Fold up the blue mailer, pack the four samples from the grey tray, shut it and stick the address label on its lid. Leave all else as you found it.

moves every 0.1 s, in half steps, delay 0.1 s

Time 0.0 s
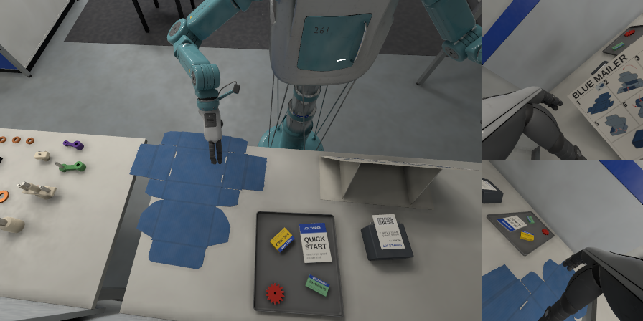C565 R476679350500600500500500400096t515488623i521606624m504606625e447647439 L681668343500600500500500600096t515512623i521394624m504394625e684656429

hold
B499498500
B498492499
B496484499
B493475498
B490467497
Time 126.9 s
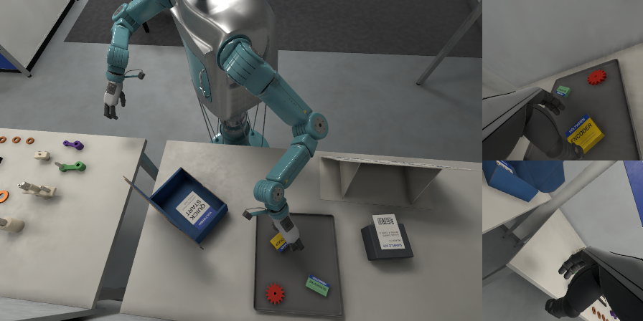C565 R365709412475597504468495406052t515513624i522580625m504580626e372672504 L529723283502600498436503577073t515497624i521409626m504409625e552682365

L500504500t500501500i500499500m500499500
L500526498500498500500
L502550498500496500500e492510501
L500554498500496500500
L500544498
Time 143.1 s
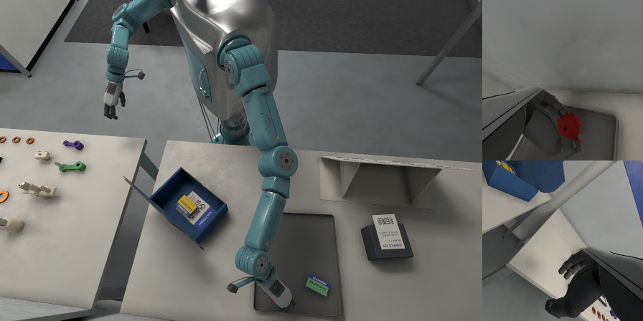C565 R365708412475597504468495406052t515513624i522580625m504580626e372671504 L519726241502600498425502566048t515489624i521427625m505425626e521669327

L460488555500536500500
L458488557500536500500
L458488557502536500500
L460488557502538500500
L460486557500538500500
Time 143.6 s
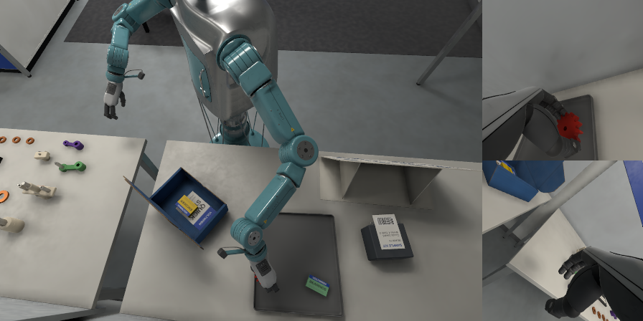C565 R365709412475597504468495406052t515513624i522580625m504580626e372671504 L508722256502600498452503588048t515489624i521427625m505425626e540670338

L460486557500536500500
L458486555502536500500
L458488555502538500500e529498526
L460488557502538500500e527496524
L460488557502536500500e525496524
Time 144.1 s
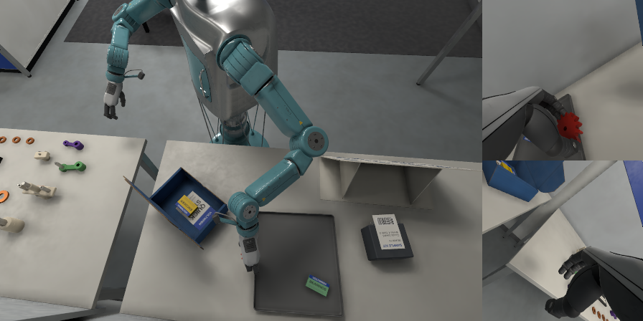C565 R365708412475597504468495406052t515513624i522580625m504580626e372671504 L498719269501600497481503598048t515489624i521427625m505425626e546671344

L458486555502536502500e521496521
L458488555502536502500e520496519
L460488555500536500500e518494517
L458488555500536500500
L449492550500536500500
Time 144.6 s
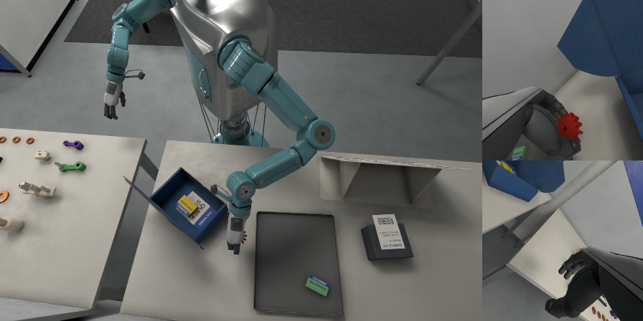C565 R365708412475597504468495406052t515513624i522580625m504580626e372671504 L486715285500600497517503598048t515489624i521427625m505425626e552669350

L437498546502534500500
L432500543502534500500
L432500543502534500500e488484472
L431500545500534500500e484484470
L431500545500534502500e480482467
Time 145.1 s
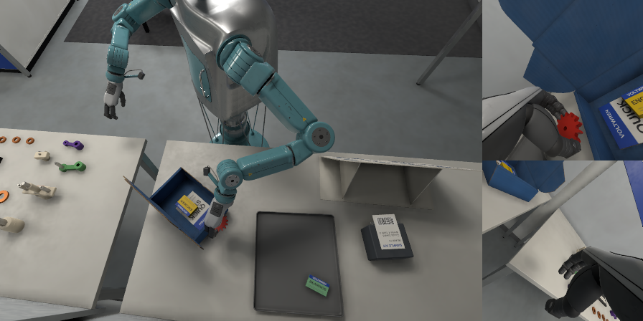C565 R365708412475597504468495406052t515513624i522580625m504580626e372672504 L468715297500600497547502588048t515489624i521427625m505425626e550666344

L432500543502534502500
L436500540502532500500
L458498525500520500500
hold
hold
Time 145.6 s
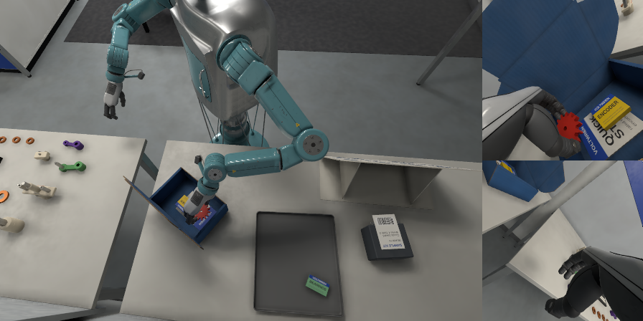C565 R365708412475597504468495406052t515513624i522580625m504580626e372672504 L456715305499600498564502577048t515489624i521427625m505425626e545662337

hold
hold
L498536498
L497570495
L497586494
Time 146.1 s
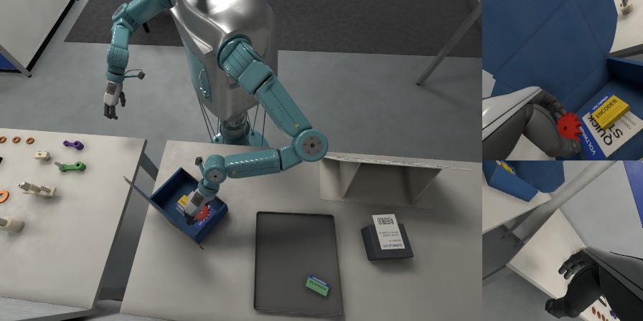C565 R365708412475597504468495406052t515513624i522580625m504580626e372672504 L456720305499600498564502577048t515489624i521427625m505425626e544663337

L497582494
L498564498
L498544500t500484498i500508499m499507498
L500522502t500494500i500503500m500503500
Lt500501500i500499500m500499500
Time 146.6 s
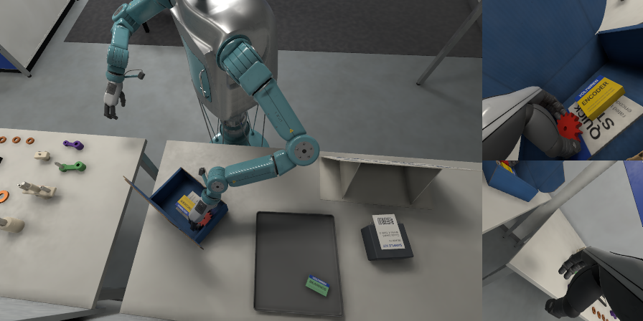C565 R365708412475597504468495406052t515513624i522580625m504580626e372672504 L455736304499600498564502577049t515489624i521426626m504425626e541672340

Lt500501500i500499500
Lt500502500i500498500m500498500
Lt500503500i500498500m500498500
Lt500506500i500493500m500493500
Li500491499m500491499
Li500494500
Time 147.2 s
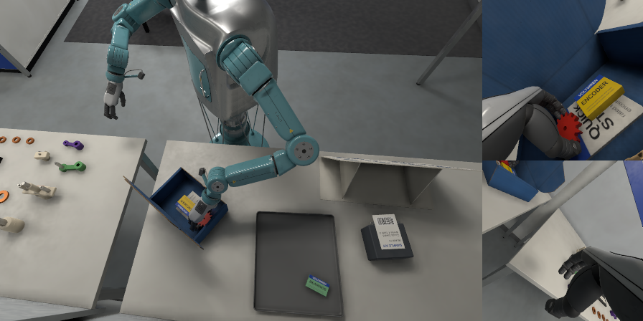C565 R365708412475597504468495406052t515513624i522580625m504580626e372672504 L455736304499600498564502577055t515491624i521422626m505421626e541672340

Lm499498499
hold
Lt501502500
L502498500m500501500
L502468500500498500500t501501500
L502434500t500499500
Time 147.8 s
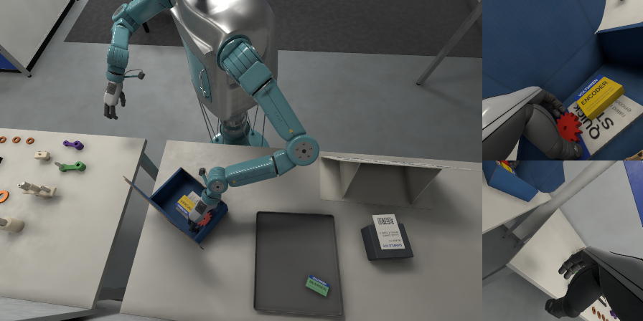C565 R365708412475597504468495406052t515513624i522580625m504580626e372672504 L455736304499600498564502577065t515495624i521416626m504415625e541672340

L502418502500500500500t500497500e513450480
L501418504t499495500e510454483
L501432504e509468491
L502452502
L502474500
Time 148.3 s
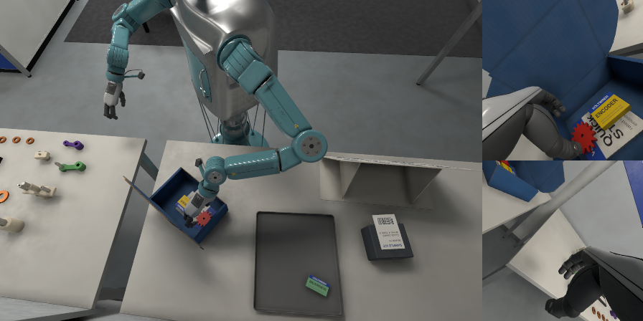C565 R365708412475597504468495406052t515513624i522580625m504580626e372671504 L456717304498600498564503577061t515491624i521416626m504416625e544662337

Lt500499500
hold
hold
L524500483500486502500t500506500i500494500m500494500
L551500467499472504500t500512500i500488500m500488500
